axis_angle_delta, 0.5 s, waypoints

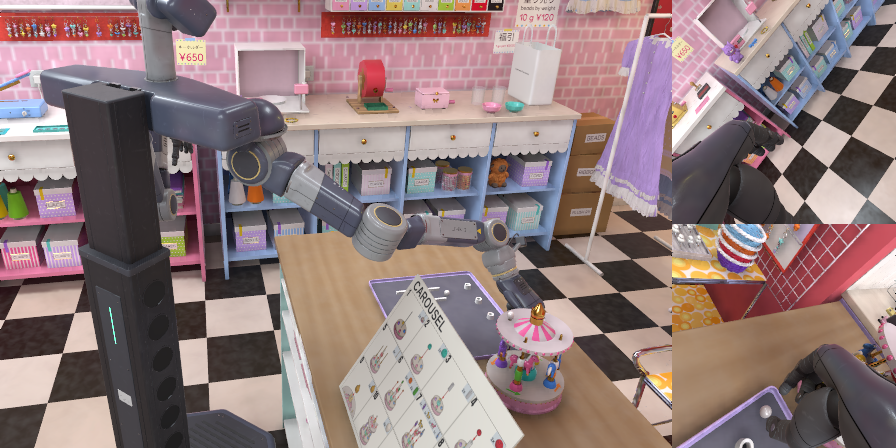R 361 -750 47, 0 0 -100, -26 -97 0, 15, tips 14 26 125, 15 68 125, 7 44 74, -9 41 66, -21 39 59. L 411 368 218, 0 0 -100, -92 -39 1, 96, tips 15 12 123, 21 -106 124, 4 -106 125, -13 -107 122, -28 -104 102. Base. Camera -817 -964 858, 76 47 -44, 54 -84 3

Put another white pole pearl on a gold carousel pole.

right position: 0.1 0.1 -2.9; rotation: -0.58 -0.57 -0.59 0.2; thumb: 0.0 0.0 0.0; index: 0.0 -0.1 0.0; middle: 0.0 0.0 0.0; ring: 0.0 0.0 0.0; little: 0.0 0.0 0.0
left position: 0.0 0.0 0.0; rotation: -0.05 -1.00 0.03 0.1
base: 0.0 0.0 0.0
